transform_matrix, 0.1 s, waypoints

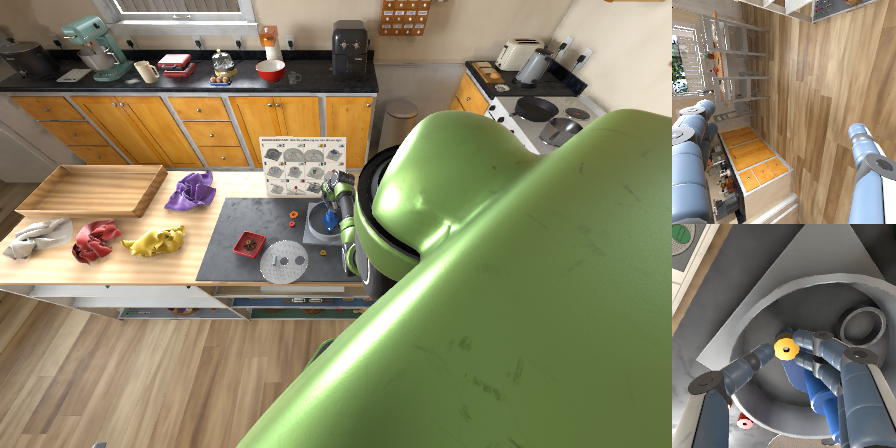R 493 -588 72, 0 0 -100, -99 14 0, 18, tips 0 -18 145, 12 17 146, -12 17 147. L 408 407 267, 71 41 -57, -49 -28 -82, 126, tips 0 75 145, 12 -74 147, -12 -74 147. Base. Head -54 56. Camera 74 -59 922, 33 -45 -83, -81 -59 0
right matrix: -0.138 -0.990 0.001 0.493 -0.990 0.138 0.002 -0.588 -0.002 0.000 -1.000 0.072; gripper: 0.018; thumb: 0.000 -0.018 0.145; index: 0.012 0.017 0.146; middle: -0.012 0.017 0.147
left matrix: 0.500 -0.493 0.711 0.408 -0.866 -0.283 0.412 0.407 -0.002 -0.822 -0.569 0.267; gripper: 0.126; thumb: 0.000 0.075 0.145; index: 0.012 -0.074 0.147; middle: -0.012 -0.074 0.147
base: 0.000 0.000 0.000
head: -0.938 0.974

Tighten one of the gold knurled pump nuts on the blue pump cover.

right matrix: 0.377 -0.926 -0.002 0.491 -0.926 -0.377 0.001 -0.586 -0.002 0.001 -1.000 0.072; gripper: 0.023; thumb: 0.000 -0.020 0.145; index: 0.012 0.020 0.146; middle: -0.012 0.020 0.146
left matrix: 0.500 -0.493 0.711 0.408 -0.866 -0.284 0.412 0.407 -0.002 -0.822 -0.569 0.267
head: -0.922 0.972
